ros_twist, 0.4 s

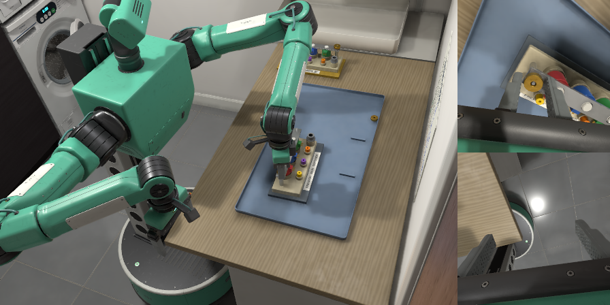R 440 -373 246, 0 0 -100, 0 -100 0, 110. L 533 18 106, -1 0 -100, -50 86 1, 32. Base. Camera 956 -796 1161, -42 56 -72, 86 49 -12

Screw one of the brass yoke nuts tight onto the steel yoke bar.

right_twist: {linear: {x: 0.000, y: 0.000, z: 0.000}, angular: {x: 0.00, y: 0.00, z: 0.00}}
right_gripper: {position: 0.110}
left_twist: {linear: {x: 0.000, y: -0.001, z: 0.000}, angular: {x: 0.00, y: 0.00, z: 1.82}}
left_gripper: {position: 0.032}
cmd_vel: {linear: {x: 0.000, y: 0.000}, angular: {z: 0.000}}
